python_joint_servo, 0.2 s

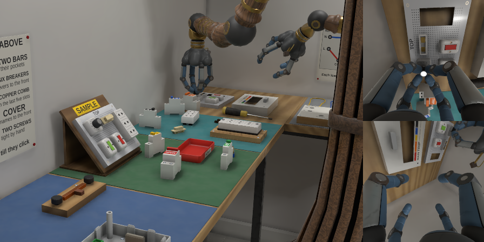R joints -28 -40 15 136 -10 -54 46, 460 -271 184, 72 -6 -69, 63 -37 69, 109, tips 0 -64 179, 64 0 179, 0 65 179, -64 0 179. L joints -14 28 -18 67 8 -94 90, 680 -32 65, -1 0 -100, -50 -87 0, 18, tips 0 19 176, 19 0 175, 0 -18 175, -19 0 175. Torso joints 578. Camera -685 1543 526, 65 -71 -28, -73 -68 3
right.servo_j([-0.485, -0.703, 0.263, 2.382, -0.170, -0.947, 0.796])
right.gripper.move(0.109)
right.move_thumb(0.000, -0.064, 0.179)
right.move_index(0.064, 0.000, 0.179)
right.move_middle(0.000, 0.065, 0.179)
right.move_ring(-0.064, 0.000, 0.179)
left.servo_j([-0.239, 0.495, -0.307, 1.165, 0.146, -1.643, 1.573])
left.gripper.move(0.018)
left.move_thumb(0.000, 0.019, 0.176)
left.move_index(0.019, 0.000, 0.175)
left.move_middle(0.000, -0.018, 0.175)
left.move_ring(-0.019, 0.000, 0.175)
torso.move(0.578)

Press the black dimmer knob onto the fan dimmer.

right.servo_j([-0.484, -0.704, 0.263, 2.384, -0.170, -0.948, 0.797])
right.move_thumb(0.000, -0.065, 0.179)
right.move_index(0.065, 0.000, 0.179)
right.move_ring(-0.065, 0.000, 0.179)
left.servo_j([-0.240, 0.494, -0.307, 1.165, 0.145, -1.641, 1.574])
left.gripper.move(0.003)
left.move_thumb(0.000, 0.013, 0.172)
left.move_index(0.007, 0.000, 0.169)
left.move_middle(0.000, -0.006, 0.168)
left.move_ring(-0.006, -0.001, 0.168)
